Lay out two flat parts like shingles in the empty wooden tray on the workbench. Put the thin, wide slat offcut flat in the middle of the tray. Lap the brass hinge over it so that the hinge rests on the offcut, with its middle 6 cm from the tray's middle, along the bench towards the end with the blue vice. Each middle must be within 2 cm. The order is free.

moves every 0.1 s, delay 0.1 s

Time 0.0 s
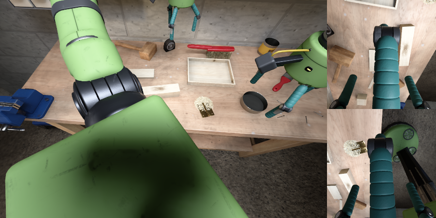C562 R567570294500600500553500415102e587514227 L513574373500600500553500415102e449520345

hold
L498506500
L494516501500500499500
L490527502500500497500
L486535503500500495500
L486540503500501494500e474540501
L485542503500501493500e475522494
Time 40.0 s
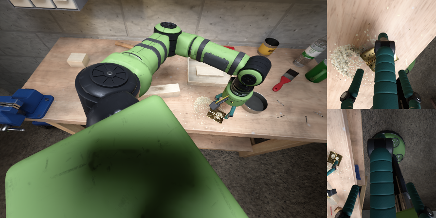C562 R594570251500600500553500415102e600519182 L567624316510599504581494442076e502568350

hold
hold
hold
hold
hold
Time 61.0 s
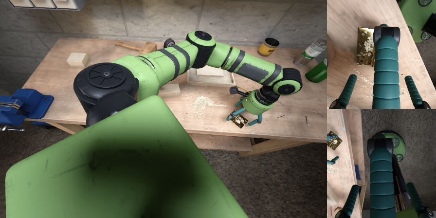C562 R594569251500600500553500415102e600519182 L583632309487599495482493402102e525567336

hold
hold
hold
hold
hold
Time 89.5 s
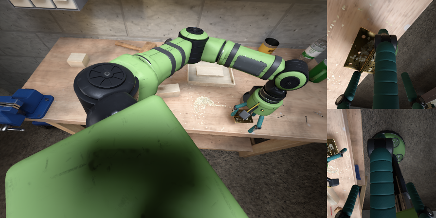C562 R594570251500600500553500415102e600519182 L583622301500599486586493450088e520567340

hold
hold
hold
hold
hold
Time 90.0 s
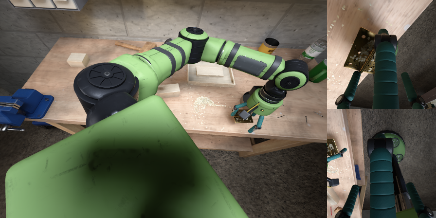C562 R594570251500600500553500415102e600519182 L583622301500599486586493450088e520567340

hold
hold
hold
hold
hold
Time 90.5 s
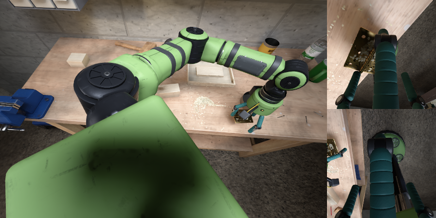C562 R594570251500600500553500415102e600519182 L583622301500599486586493450088e520567340

hold
hold
hold
hold
hold
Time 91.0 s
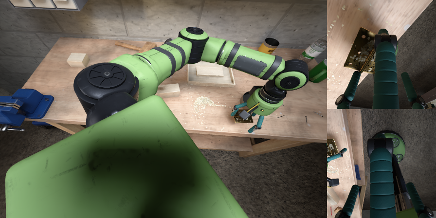C562 R594570251500600500553500415102e600519182 L583622301500599486586493450088e520567340

hold
hold
hold
L496499510500501500500
L490499521500504500500
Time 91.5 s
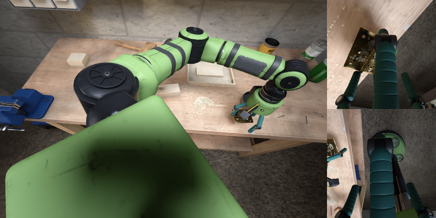C562 R594570251500600500553500415102e600519182 L583622301500599486586493450088e520567340

L484499533500510500500
L480500540500516500500e477494517
L479500542500521500500
L480499542500523500500
L481499540500524501500
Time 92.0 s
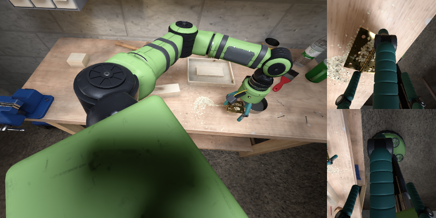C562 R594570251500600500553500415102e600519182 L577622314498599486576492435088e513565345

L481498540500525501500
L481499540501525500500
L481499540501525500500
L480499540501524500500
L480499540500524500500
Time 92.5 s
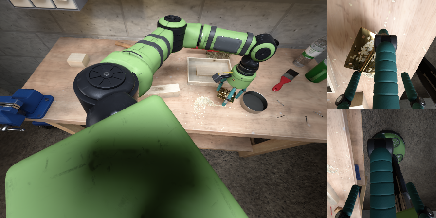C562 R593570251500600500553500415102e600519182 L569622330493599488549493413088e505564350

L481499539500524500500
L481499539500525500500
L481499540501525500500e486493506
L481499540501525500500e485492506
L481499540501524500500
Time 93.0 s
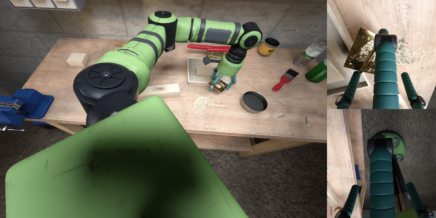C562 R594570251500600500553500415102e600519182 L561622347489599491517493402088e498562353

L481499540500524500500
L481499540500524500500
L481499540500525500500
L481500539500525500500
L481501540501525500500
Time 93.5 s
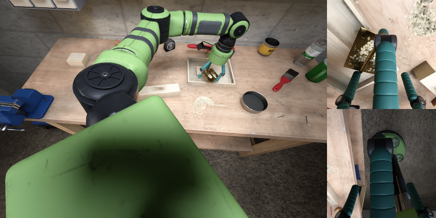C562 R594569251500600500553500415102e600519182 L553621363487599495483493402088e492560354

L481504540501525500500
L481507540501524500500
L482516537500520500500
L484523533500516500500
L489525523
